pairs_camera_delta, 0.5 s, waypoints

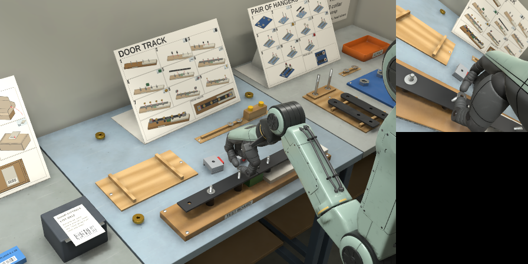R 114 99 1389, -3 82 58, -52 -51 69, 5, tips 23 37 129, 25 69 131, 8 54 78, -13 51 69. Base. Camera 1812, 4 -82 -57

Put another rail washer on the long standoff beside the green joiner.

position x=-2 y=+13 z=+9 rotation rx=-0.6 ry=-0.2 rz=+0.3 grip=-5 thumb thumb_x=+0 thumb_y=+4 thumb_z=-2 index index_x=+1 index_y=-4 index_z=-2 middle middle_x=+0 middle_y=+0 middle_z=+0 ring ring_x=+0 ring_y=+0 ring_z=+0 | base forward=+0 left=+0 turn_left=+0.0
